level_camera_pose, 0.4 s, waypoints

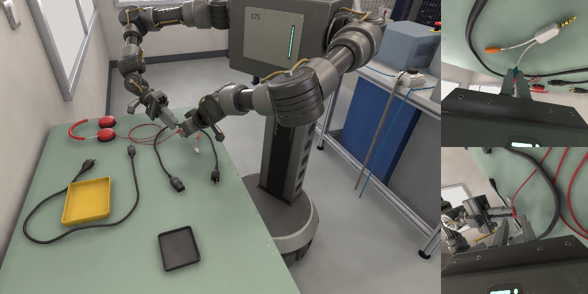R -175 532 866, 68 47 -56, -36 88 30, 26. L -132 549 831, -54 71 45, -64 0 -77, 9. Base. Camera 589, 0 59 80, 100 0 0
R456633466568547444464588530026 L467637458446571545436500423009 B500500500

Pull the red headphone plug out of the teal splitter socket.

R461636463568547443464588530026 L467637458446571545436500423000
